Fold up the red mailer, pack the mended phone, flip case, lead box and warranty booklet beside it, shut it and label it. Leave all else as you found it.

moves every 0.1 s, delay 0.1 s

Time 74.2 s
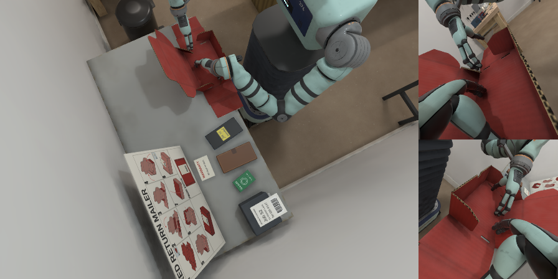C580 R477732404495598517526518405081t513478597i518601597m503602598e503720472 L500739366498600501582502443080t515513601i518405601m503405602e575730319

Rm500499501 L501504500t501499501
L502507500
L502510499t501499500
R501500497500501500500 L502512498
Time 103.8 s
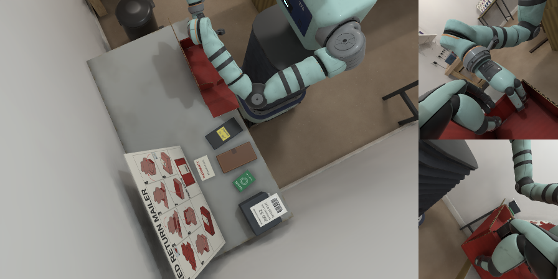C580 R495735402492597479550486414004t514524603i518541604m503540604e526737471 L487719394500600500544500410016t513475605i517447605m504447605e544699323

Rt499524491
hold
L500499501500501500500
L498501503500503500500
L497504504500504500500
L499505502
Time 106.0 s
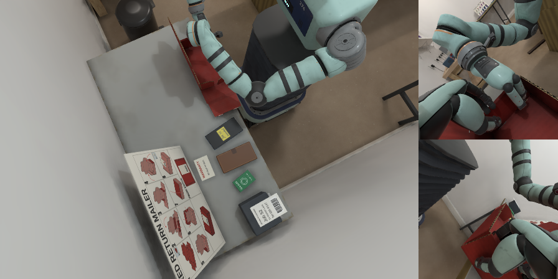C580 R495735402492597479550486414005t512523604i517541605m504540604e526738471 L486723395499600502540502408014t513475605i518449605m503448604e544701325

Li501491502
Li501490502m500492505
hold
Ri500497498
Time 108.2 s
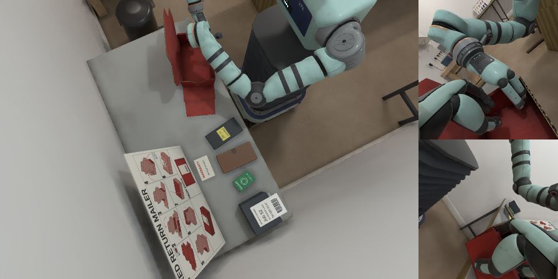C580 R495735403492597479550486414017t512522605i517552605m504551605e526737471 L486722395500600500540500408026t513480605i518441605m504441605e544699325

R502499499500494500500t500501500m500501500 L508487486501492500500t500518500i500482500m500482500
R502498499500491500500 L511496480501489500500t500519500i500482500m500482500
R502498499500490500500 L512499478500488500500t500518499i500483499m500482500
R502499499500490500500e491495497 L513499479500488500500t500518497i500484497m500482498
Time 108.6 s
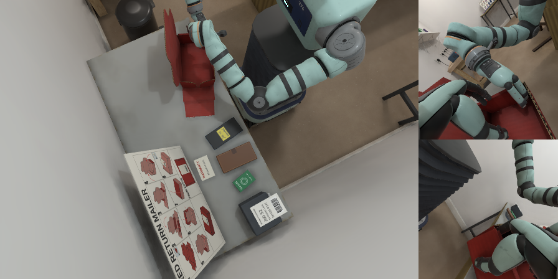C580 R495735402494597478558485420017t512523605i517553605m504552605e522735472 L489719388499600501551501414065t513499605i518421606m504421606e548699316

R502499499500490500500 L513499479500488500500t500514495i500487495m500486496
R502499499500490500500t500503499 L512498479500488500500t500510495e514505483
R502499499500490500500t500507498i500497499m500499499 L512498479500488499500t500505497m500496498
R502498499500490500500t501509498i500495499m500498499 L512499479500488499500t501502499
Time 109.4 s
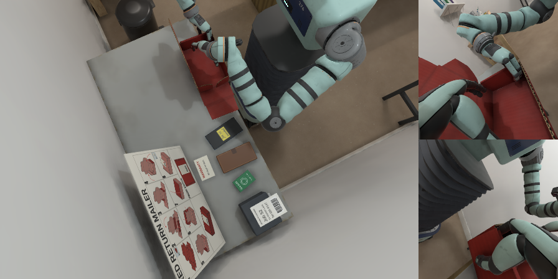C580 R496735402501597478578485439012t513527604i517552605m504551605e515731472 L499718370499600501579502439080t513516600i518405601m504404602e561701300

L505499492t500501500
R501499500t500501500i500498500 L502499498500499500500
L501499501
hold
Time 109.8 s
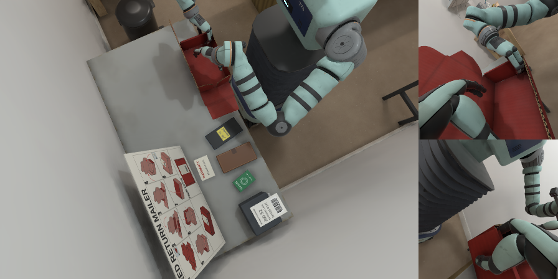C580 R496735402501597477578485439013t513526604i518552605m504551605e515731472 L501718367498600501583502444080t513517600i518405601m504404602e563701298

R501499500500499501500 L501505500
R500499501500498501500 L502515498
R500499501500497500500t500501500 L502522498e509518504
R500499501500496500500i500499499 L501522499e509519506
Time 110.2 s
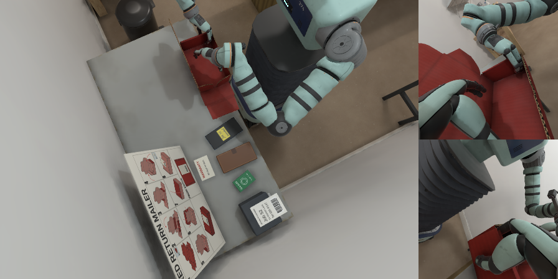C580 R496735402501597477579486441013t513526604i518552605m504551605e514730472 L501723366499600501583502444080t513517600i518405601m504404602e565705299

R500499502500496500500i500499500 L501521500
R501499502500497500500t499500500 L501520500
R501499501500498500500i500499500 L501515500
L501506500
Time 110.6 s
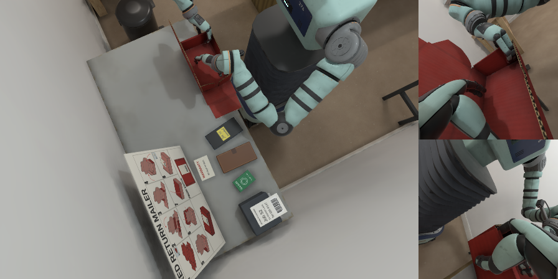C580 R495735403502597478582486445014t513525604i518552605m504551605e513729473 L501733366499600501583502444080t513517600i518405601m504404602e569711301

hold
hold
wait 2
L501504500
L501509500
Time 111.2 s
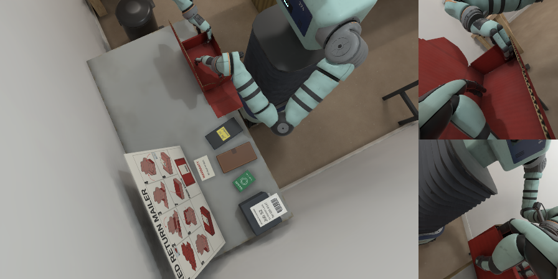C580 R495735403502597478582485445014t513525604i518552605m504551605e513729472 L501734366498600501583502444080t513517600i518405601m504404602e569712301

Rt501500500 L501511500
L501511500
L500511500
L500510500
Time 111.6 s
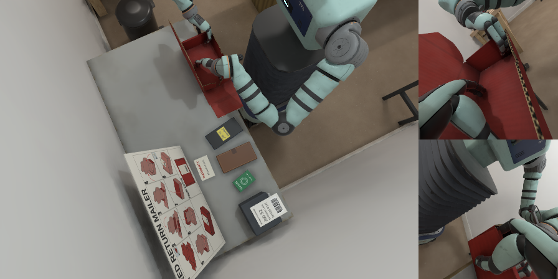C580 R495735403502597478582485445014t513525604i518552605m504551605e513729472 L501740366498600501583502444080t513517600i518405601m504404602e571715302

Rt499501500 L501509500t500499500
hold
Lt500496501
Lt500492503i500502501m500501501
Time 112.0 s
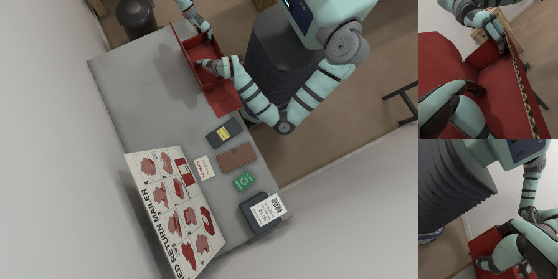C580 R496735403502597478582485445014t513525605i517552605m504551605e513729472 L501740366498600501583503444080t512518599i518406601m503404601e571715302

R500499500501501500500 Lt500487504i499506502m500503501
R499498500503507500500 Lt500485505i499507503m500504502
R498496499506513499500t500499500i500501500m500501500e502502499 L500508500500500499500i500505502
R498495499507516499500t500498500i500502500m500502500 Li500504501
R498495499507517499500t500497500i500502500m500503500 Lt501486504
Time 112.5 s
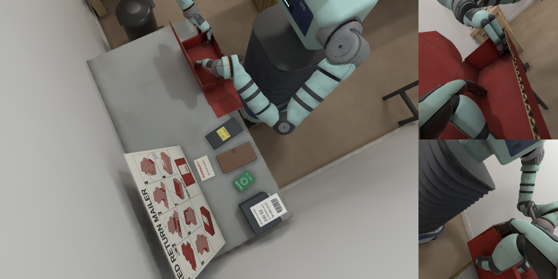C580 R495734403500599484574489434015t513525605i518553605m504552605e513729472 L501740366498600501583502444080t512517600i517409602m503404601e571715302

R498496499507517499500t500494500i500506500m500507500 Lt501487504i500502501
R498496499507516499500t500494500i500507500m500507500 Lt501489504
R498495499507516498500e496497501 Lt501491503i500501500m500503502
R498495499507516498500m500503501e496497500 Lt500493502i500499500
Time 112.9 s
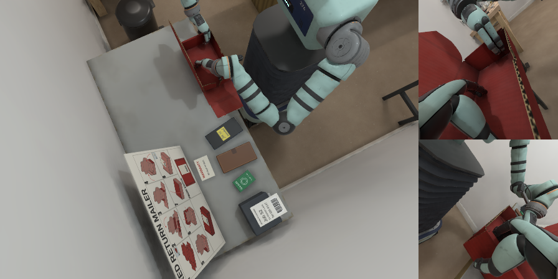C580 R494733403499600495555496416027t512519605i518559605m504559605e512728474 L501740366498600501583502444080t512517600i518409603m503404601e571715302

R499497499504510500500 Lt500494501m500502501
R499499500501503500500 Lt500496501i500498499m500501501
Li500498499
Lt500497501
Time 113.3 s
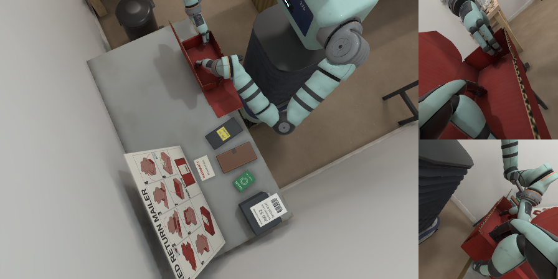C580 R494732403500600500544500410030t512518605i518561605m504561606e512728474 L501740366498600501583502444080t512517600i518408602m503404601e571715302

Lt500494502i500501500m500502502
Lt500492503i500502501m500503502
R499499500 Li500502501
Lt500490503i500502501
Lt500491503
Lt500493503i500500499m500502502
Lt501495502i500499500
Lt501496501i500498499m500501501
R498491499 Lt501497501
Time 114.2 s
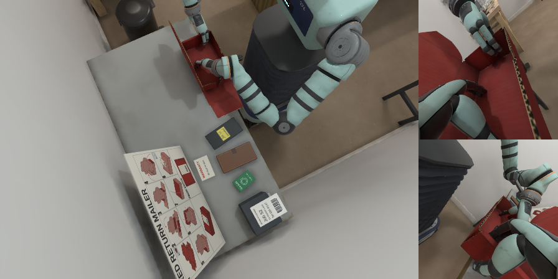C580 R494732403500600500544500410030t512518605i518561605m504561606e512728474 L500740366498600501583503444080t512517600i518408602m503405601e571715302

R494476498
R488470496
R482475493e478481491 Lt500494502i500501501m500502502
R482484497e486488492 Lt500493502i500502501
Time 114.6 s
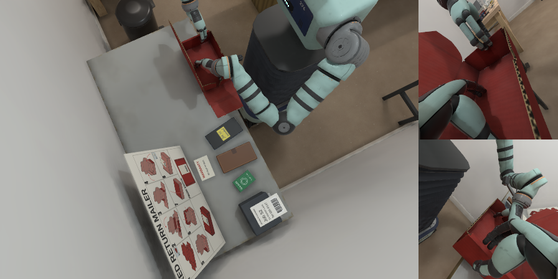C580 R490723401500600500544500410030t512518605i518561605m504561606e503720473 L500740366498600501583502444080t512518600i518407601m503405601e571715302

R488493505
R494499508 Lt500492503
R498504504 Li500502501
R499506501 Lt500491503m500503502
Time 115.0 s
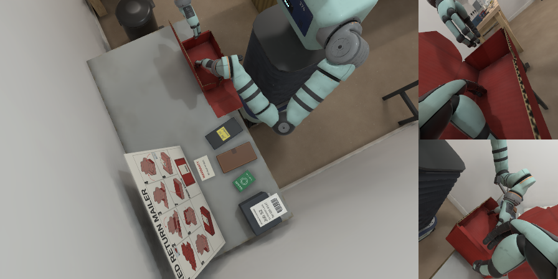C580 R485721403500600500544500410030t512518605i518561605m504561606e502719473 L501740366498600501583502444080t512517600i518408602m503404601e571715302

R500506500
R500505500 Lt501493502i500501500m500502501
R499507500 Lt501495502i500499500
R499508500 Lt501496501i500499499m500501501
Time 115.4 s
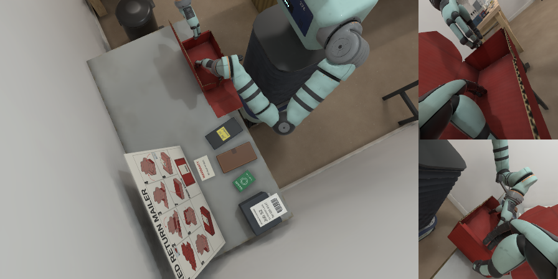C580 R485723403500600499544499410030t512518605i518561605m504559604e503720473 L501740366498600501583502444080t512517600i518408602m503404601e571715302

R499510501m499502502 Lt501497501
R499510501m499503503 Li500499499
R498510502m499504504 Lt501494502i500501501m500503502
Rm500505505 Lt501490503i500504502m500504502
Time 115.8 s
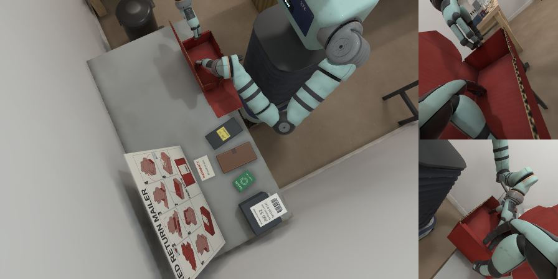C580 R486723402500600498544498410029t512518605i518561605m503558602e504721473 L501740366498600501583502444080t512516600i518407601m503404601e570715302

Lt501489503i500505502m500505502
Rm500506506 Lt501491503i500504501m500504502
Rm500507506 Lt501492503i500502501
Rm500508506
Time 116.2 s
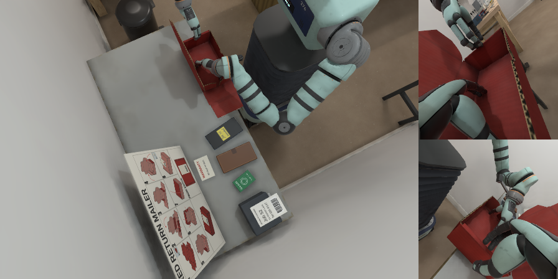C580 R486723402500600498544498410029t512518605i518561605m504558602e504721473 L501740366498600501583502444080t512516600i517409602m503404601e570715302

R498509502m500509507 Lt501493502i500501500
Ri501500500 Lt501494502m500503502
Rm499510507 Lt501495501i500499499m500502501
Lt501497501
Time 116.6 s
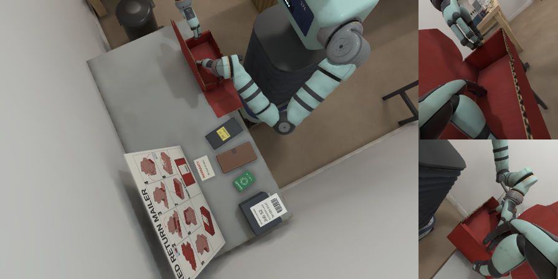C580 R485723402500600498544498410029t512518605i518561605m504558604e504721473 L501740366498600501583502444080t512516600i518408602m503404601e570715302

R498506502i499500500m499511506 L499503500i500499500
R498499502i499500500m500512506 L499493500t501493502i500501501m500503502
R499492500e494493498 L500479500t500491503i500503501m500504502
R502487496 L502465501t500503499i500498499m500499500
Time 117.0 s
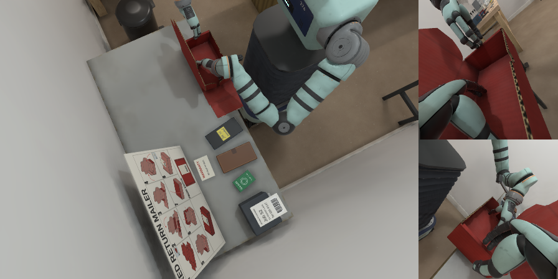C580 R485722403500600499544499410032t512518605i518561605m504564609e502719473 L500738366499600501583501444080t513512601i517408602m503405602e569712301

R505486496m500498498 L504459501
Rm500494497 L505459502
Rm500493496 L504469502e490483497
Rm500495497 L502485500i500499500e496494500
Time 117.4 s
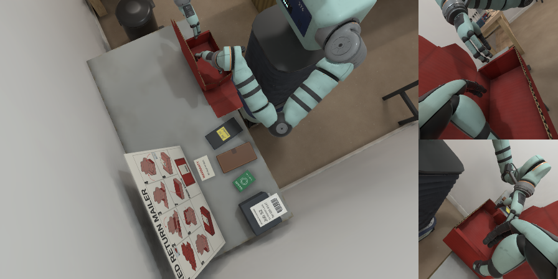C580 R486718402500600500544500410033t512518605i517561605m503565608e500716473 L501721366498600501583502444080t513516600i518406601m503404602e564703298

hold
hold
hold
hold
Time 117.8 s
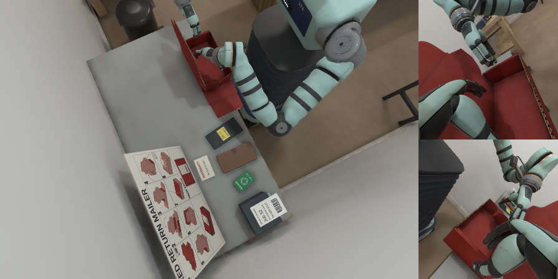C580 R485718402500600500544500410031t512518605i517561605m503561605e500716473 L502719366499600501583502444080t513517600i518405601m503404602e563702298

hold
R502499500 L501500501
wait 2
L501500500
hold
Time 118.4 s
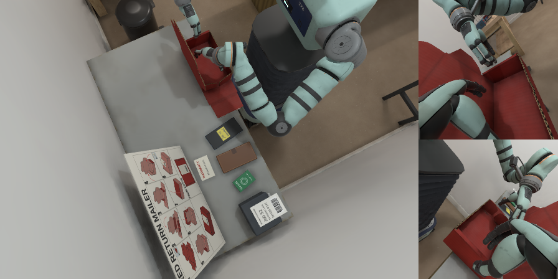C580 R486718401500600500544500410031t512518605i517561605m503561605e500716473 L501720366499600501583502444080t513517600i518405601m503404602e563702299

Rt500497500i500503500m500503500 L503498497499502499500t500503498i500497498m500497498
Rt500492500i500508500m500509500 L512494482496511496500t501508495i500492494m500492494
R503499497t500486500i500514500m500514500 L522490465492520494500t498512492i500487490m500488491
R508500482t500483500i500517500m500516500 L526488457491524492500t500511492i500488491m500488491
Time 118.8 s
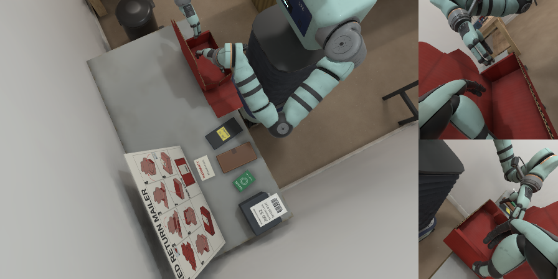C580 R486718401500600500544500410041t512513605i518566605m503566606e500717473 L505718361503600497576496435080t513522597i518400597m503399598e567697293

R514501466t500482500i500515501m500517500 L527489456491523492500e518478478
R516501459e499506463 L529495456493519494500t501504496e525488480
R515502462i500505499e502507464 L531503458497515496500e535497481
R510513477e510513478 L534514462503507500500e550511483
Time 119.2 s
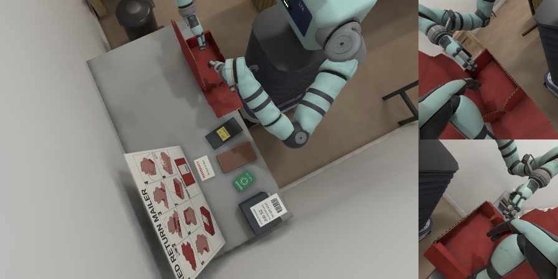C580 R491719387500600501544500410078t512494604i518584606m503585606e499718459 L517716341508598484552482416080t513531590i518390590m503389591e579692283

R505526493e518520491 L537525464508499503500e566523487
R502531500i500501500e522522497 L538532466511494505500e576528495
R501529501e521519497 L536533469511493506500e574525504
R501517501 L523520481506496504500e545514506
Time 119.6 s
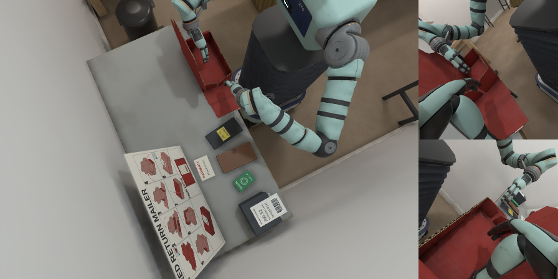C580 R493731383501600500544500410081t512493604i518586605m503586606e508727457 L532727326502600497554497416080t513531589i518390590m503389591e611702281

L508507494
R499500502
L499499501
hold
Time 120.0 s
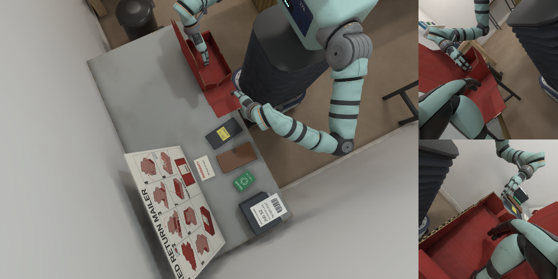C580 R492734383500600500544500410080t512493604i518585605m503586606e509728457 L536731323500600500556501417080t513531589i518390590m503389591e615703282

hold
L501498502
R501498501
L500498502
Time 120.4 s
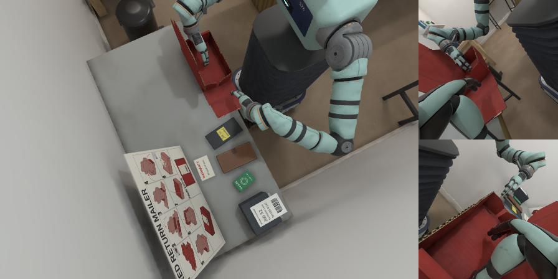C580 R493734383500600500544500410080t512493604i518585605m503586606e509728457 L536731323500600500556500417080t513531589i518390590m503389591e615703281

hold
hold
hold
R500503501 L509507492505497503500
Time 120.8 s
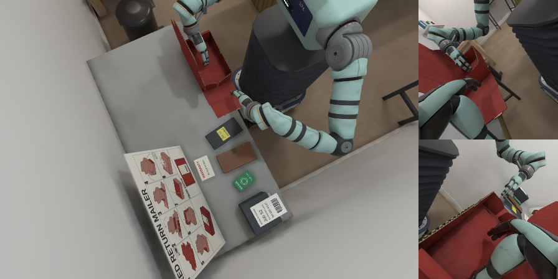C580 R493734383500600500544500410080t512493604i518585605m503586606e509728457 L536731323499600501556502417080t513531589i518390590m503389591e615703281

R500508501 L518516484510495507500
R502510501 L522520482511494509500
R501510501 L522520481510494508500e541522524
R500510501 L521520482510494508500
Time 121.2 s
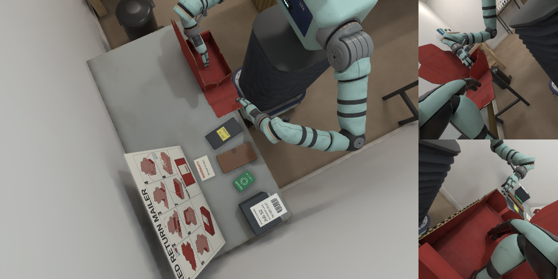C580 R493738383500600500544500410080t512493604i518585605m503586606e512730457 L544739316487598516561520424080t513531589i518390590m503389591e633711290

R500510501 L520521483510494508500
R500510501 L512525490509495507500
Rt501501500 L503530497507497506500
L500531500507498506500
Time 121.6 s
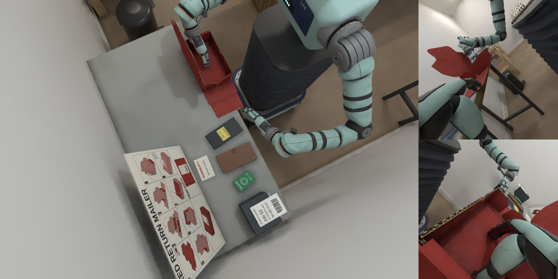C580 R493739383500600498544498410081t512492604i518585605m503585604e513731457 L549752311473592529563540433080t513531589i518390590m503389591e642720301

L499528502506498506500
Rt501502501 L496516508504498504500
Rt501503501 L493503513
Rm500501502 L491497515
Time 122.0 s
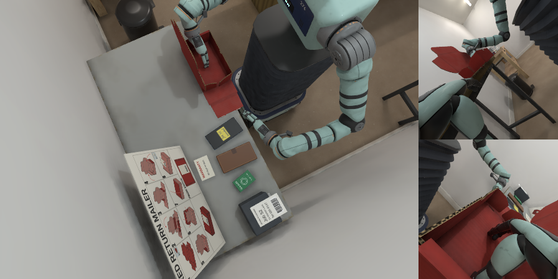C580 R493739383500600498544498410081t512492604i518585605m504585604e513731457 L548758314468589534562546437080t513531589i518390590m503389591e641727308

Rt501503501m500501503 L491496515
L494497509
Rt501504501
R500509501 L500498501
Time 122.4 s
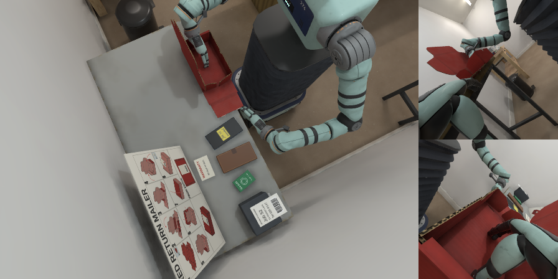C580 R493739383501600497544497410080t512493604i518585605m504586605e513731457 L545758318468589533562546436080t513531589i518390590m503389591e640727308

hold
L500496500t500497502i500504503m500503503
L499485501t500492506i500509507m500509507
L499473502t500489508i500513509m500512509
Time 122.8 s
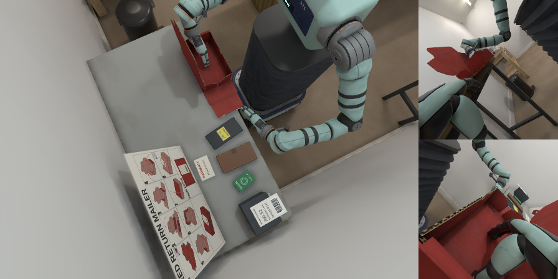C580 R493739383501600497544497410081t512492604i518585605m504586605e513731457 L545755318468589533562546436080t513529591i518394593m503393594e641727307

L497469505t500491507i500513508m500513508e500493490
Rt502504501 L494469508500501500500t500494505i500512508m500512508
L490469510500502500500t499496503i500510506m500511506
L488470513500503500500t500495502i500511504m500511503
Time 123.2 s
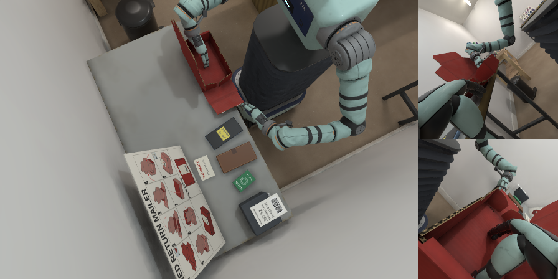C580 R493739383500600497544497410081t513492604i518585605m504586605e513731457 L542740322469589533561545435080t513518600i517410604m503411605e639723302

Rm499500502 L488473514500504500500t500494503i500513503m500512501
Rt502505500 L488476514501505500500t500492504i500510501m500511500
L487479514501506500500t500491504i500511500m500511500
L487481513500506500500t500488503i500510500m500511500
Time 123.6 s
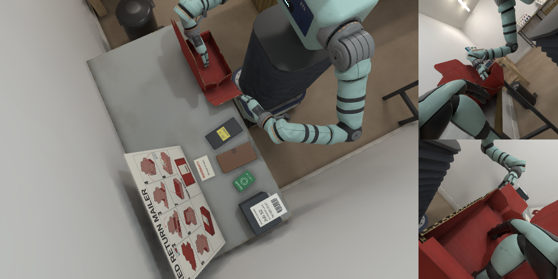C580 R493739383500600497544497410081t513492603i518585605m504586605e513731457 L538731327471589536556546431074t513511603i517423606m504425606e631720295

L487484513501507501500t500489502i500509500m500505500
L487486514502508501500t500489500i500504500m500504500
Rt501504501 L486488515502508502500t500490500i500503500
L486490515503507502500t500491499
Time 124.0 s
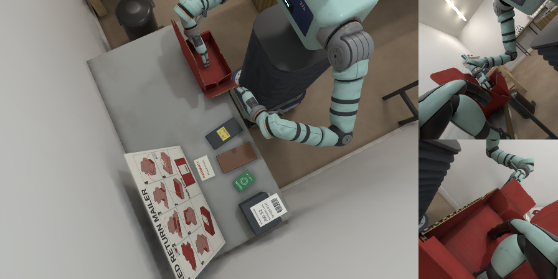C580 R493739383500600497544498410080t513493604i518585605m504586605e513731457 L532725334474588541547548426052t513496605i517431606m504432606e621719292

L487491515505507503500t500499500i500503500m500502500
L487493516505506503500t500488499i500510498m500505498e479510507
L488495516505505503500t501475496i500517496m500509497
Rm499499502 L490497516506504503500t502474495i500515497m500507498
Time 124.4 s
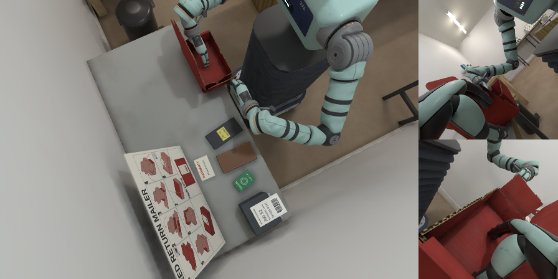C580 R493739383500600497544497410080t513493604i518585605m504586605e513731457 L527722341475583549538555426030t513483604i517442604m504438604e612722294

L491499517507502503500t500506500i500491501m500493501
L491501517507501503500m500489503
L492502515507500504500m499488502
L493502515507500504500m499492501
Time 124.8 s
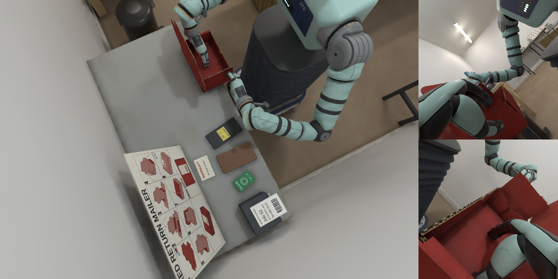C580 R493739383501600497544497410080t513493604i518585605m504586605e513731457 L523722348472576559533565432040t513486604i517434605m504432605e608728300

L493503514507500503500
L493504513506500503500
L494504512m500495501
L495505512501500500500
